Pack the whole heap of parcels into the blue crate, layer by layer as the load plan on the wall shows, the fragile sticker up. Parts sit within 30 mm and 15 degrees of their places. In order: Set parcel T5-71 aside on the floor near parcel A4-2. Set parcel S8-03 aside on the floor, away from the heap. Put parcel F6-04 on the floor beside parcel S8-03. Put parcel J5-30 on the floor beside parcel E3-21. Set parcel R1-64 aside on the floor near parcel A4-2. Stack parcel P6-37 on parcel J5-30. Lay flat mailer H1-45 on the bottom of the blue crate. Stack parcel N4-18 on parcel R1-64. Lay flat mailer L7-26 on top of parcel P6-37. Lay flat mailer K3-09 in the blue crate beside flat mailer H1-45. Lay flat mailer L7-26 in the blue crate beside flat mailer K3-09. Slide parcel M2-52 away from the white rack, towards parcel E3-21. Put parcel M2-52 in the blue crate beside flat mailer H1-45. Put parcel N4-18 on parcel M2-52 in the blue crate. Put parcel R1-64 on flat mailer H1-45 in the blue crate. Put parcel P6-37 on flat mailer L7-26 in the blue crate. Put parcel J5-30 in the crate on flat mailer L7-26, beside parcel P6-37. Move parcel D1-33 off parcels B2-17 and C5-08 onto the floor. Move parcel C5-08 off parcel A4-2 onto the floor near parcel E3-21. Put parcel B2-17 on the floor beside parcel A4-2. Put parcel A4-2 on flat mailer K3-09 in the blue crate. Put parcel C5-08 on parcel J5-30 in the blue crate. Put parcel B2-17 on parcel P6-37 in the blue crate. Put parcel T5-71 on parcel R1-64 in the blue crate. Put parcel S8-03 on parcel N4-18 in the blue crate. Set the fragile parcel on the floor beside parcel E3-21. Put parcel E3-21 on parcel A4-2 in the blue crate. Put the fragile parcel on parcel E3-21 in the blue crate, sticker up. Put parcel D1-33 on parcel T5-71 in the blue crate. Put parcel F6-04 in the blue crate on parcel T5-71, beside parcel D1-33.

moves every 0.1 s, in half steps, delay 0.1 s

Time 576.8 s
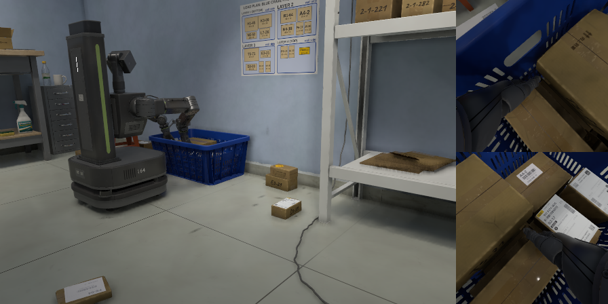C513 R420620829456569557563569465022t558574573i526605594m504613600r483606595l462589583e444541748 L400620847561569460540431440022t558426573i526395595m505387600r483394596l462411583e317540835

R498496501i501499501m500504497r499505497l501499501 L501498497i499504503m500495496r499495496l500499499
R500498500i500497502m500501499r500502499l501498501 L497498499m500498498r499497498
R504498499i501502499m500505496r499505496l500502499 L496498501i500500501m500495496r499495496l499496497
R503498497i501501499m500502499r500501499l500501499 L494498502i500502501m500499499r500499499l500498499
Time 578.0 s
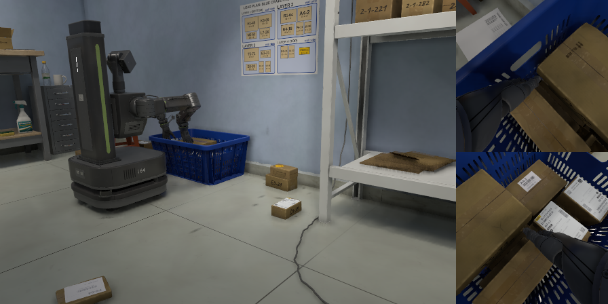C513 R420610828455568558562570465031t558574573i528613589m504622593r482614589l461596577e446535745 L400610847562568460539429441031t558426573i527387589m505378593r482385589l461404578e313536835

R506384498 L507382496
R514388497500498500500 L518388490500498500500
R535412497500492500500 L542410482500494500500
R556436498501486502500 L568436471498488501500e556466496
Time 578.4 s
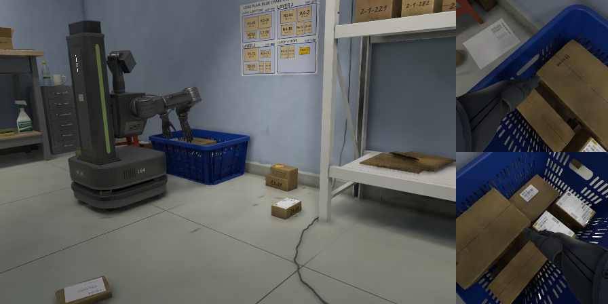C513 R421593828456568558562570465031t558574573i528613588m504622593r482614589l461596577e448526743 L401593847562568460539430441031t558426573i527387589m505378593r482385589l461404578e310530835

R577456497501482502500 L594456460497484499500e587472494
R590464497503480501500 L613464454499480498500
R595466495503478501500 L621468451499478498500
R593470494503478501500 L619468454499478498500
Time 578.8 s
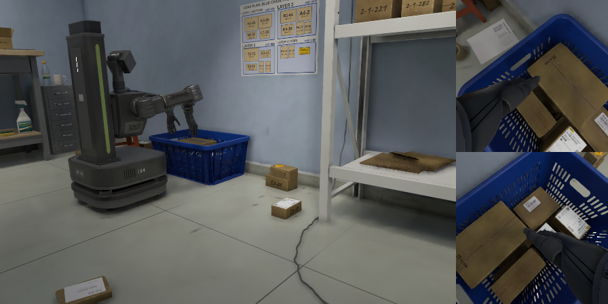C513 R431585828450568554564571470031t558574573i528613588m504622593r482614589l461596577e451524738 L413585842564567464543429444031t558426573i527387589m505378593r482385589l461404578e321525834

R577476495501482502500 L599474461499482498500
R558482495501486502500 L575480471499486498500
R533488497 L544488481
hold
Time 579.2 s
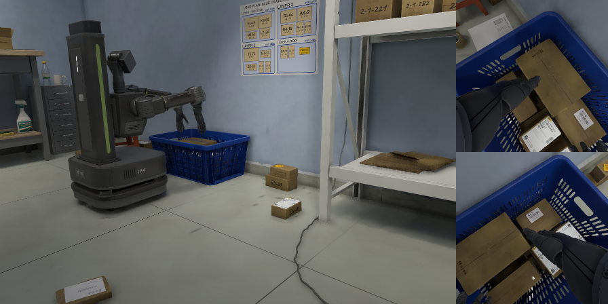C513 R443581827444567549566572478031t558574573i528613588m504622593r482614589l461596577e454526735 L429581836568567470548429449031t558426573i527387589m505378593r482385589l461404578e337523831

hold
R502498499 L504498499
hold
hold
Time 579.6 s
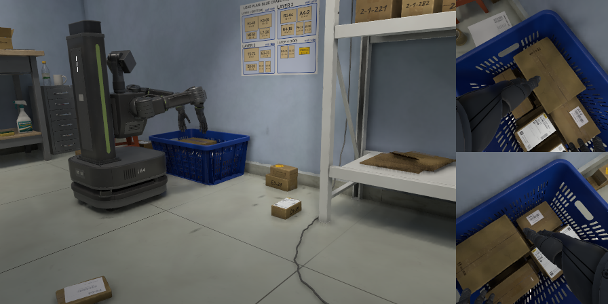C513 R445580827443567548566572479031t558574573i528613588m504622593r482614589l461596577e454526735 L432580835569567472549428450031t558426573i527387589m505378593r482385589l461404578e339523830

hold
B501497499
B504490496
B507481493
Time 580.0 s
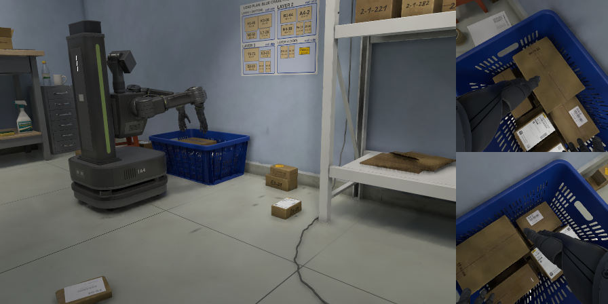C513 R446580827444567549566572479031t558574573i528613588m504622593r482614589l461596577e455526735 L433580835569567471549428450031t558426573i527387589m505378593r482385589l461404578e340523830

B510473490
B512465487
B515458484
B517452482
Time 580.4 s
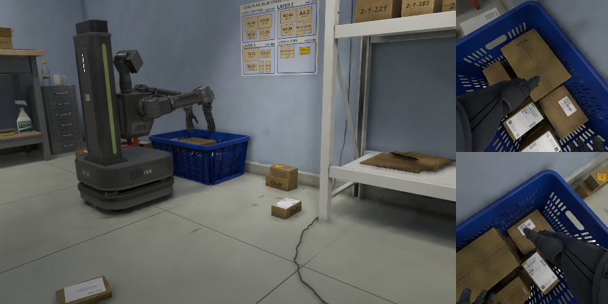C513 R462580818445567550566572477031t558574573i528613588m504622593r482614589l461596577e466526728 L449580827568567469547428449031t558426573i527387589m505378593r482385589l461404578e353523826

B519446479
B520441477
B522437476
B523434475
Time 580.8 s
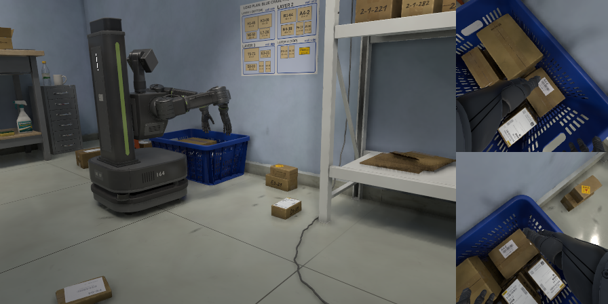C513 R491580801448567554564572473031t558574573i528613588m504622593r482614589l461596577e488526711 L479580811566567465544428446031t558426573i527387589m505378593r482385589l461404578e382523816

B523432474
B523431474
B524431474
B524432474
